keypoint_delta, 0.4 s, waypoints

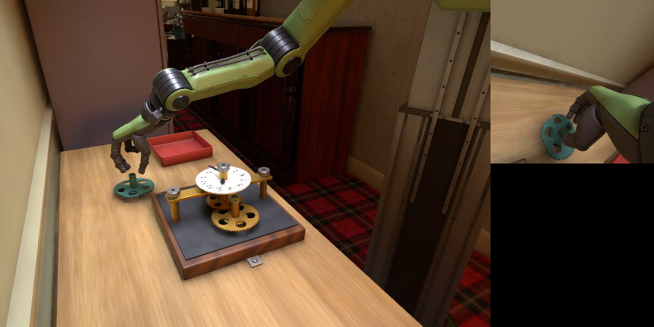R -264 359 697, -5 100 1, -97 -5 23, 27, tips 15 26 124, 24 68 125, 6 68 125, -10 40 66. Base. Camera 430, 0 44 90, 100 -1 0

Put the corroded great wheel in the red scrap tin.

R497500502503501499494500501t500500500i500500500m500500500r500500500 B500500499
